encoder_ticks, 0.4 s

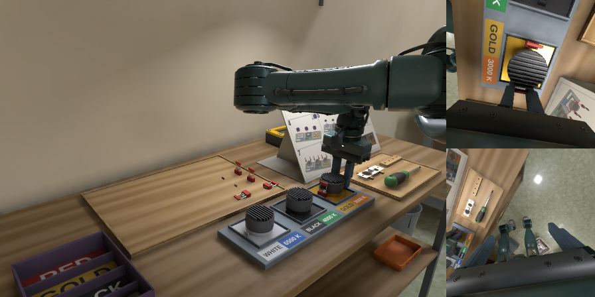R joints 118 36 -92 105 -65 97 -109, 398 -120 313, 0 0 -100, 0 -100 0, 110. L joints 70 69 -89 124 -107 79 11, 348 279 37, 0 0 -100, 71 71 0, 21. Torso joints 397. Base. Camera -494 521 447, 93 7 -37, 8 -100 1
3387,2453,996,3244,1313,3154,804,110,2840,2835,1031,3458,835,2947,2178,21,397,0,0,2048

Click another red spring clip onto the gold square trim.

3386,2452,995,3243,1312,3153,803,110,2848,2836,1009,3455,831,2932,2178,0,397,0,0,2048
